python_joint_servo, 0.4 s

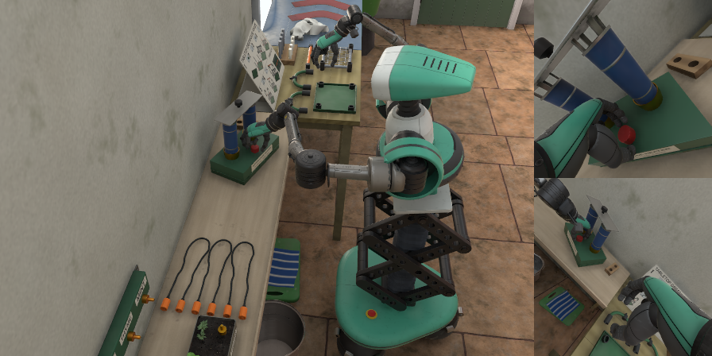R joints 119 110 -71 121 103 -88 2, 353 -432 273, 0 -1 -100, 98 20 0, 42, tips 15 18 125, 24 75 125, 7 76 126, -10 40 66, -21 39 60. L joints 99 6 -92 82 45 -75 74, 588 -111 83, 13 3 -99, -98 14 -12, 41, tips 15 -19 124, 23 -74 125, 6 -75 125, -10 -40 66, -21 -39 59. Torso joints 197. Base. Camera 289 1436 1316, 12 -74 -66, -99 -15 -2
right.servo_j([2.076, 1.920, -1.231, 2.113, 1.793, -1.533, 0.036])
right.gripper.move(0.042)
right.move_thumb(0.015, 0.018, 0.125)
right.move_index(0.024, 0.075, 0.125)
right.move_middle(0.007, 0.076, 0.126)
right.move_ring(-0.010, 0.040, 0.066)
right.move_little(-0.021, 0.039, 0.060)
left.servo_j([1.720, 0.107, -1.605, 1.435, 0.791, -1.315, 1.287])
left.gripper.move(0.041)
left.move_thumb(0.015, -0.019, 0.124)
left.move_index(0.023, -0.074, 0.125)
left.move_middle(0.006, -0.075, 0.125)
left.move_ring(-0.010, -0.040, 0.066)
left.move_little(-0.021, -0.039, 0.059)
torso.move(0.197)
base.move(0.000, 0.000, 0.000)

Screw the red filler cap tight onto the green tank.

right.servo_j([2.075, 1.920, -1.232, 2.116, 1.792, -1.531, 0.038])
left.servo_j([1.699, -0.214, -1.582, 1.026, 0.764, -1.725, 1.690])
left.gripper.move(0.040)
left.move_middle(0.006, -0.074, 0.125)
left.move_ring(-0.010, -0.041, 0.066)
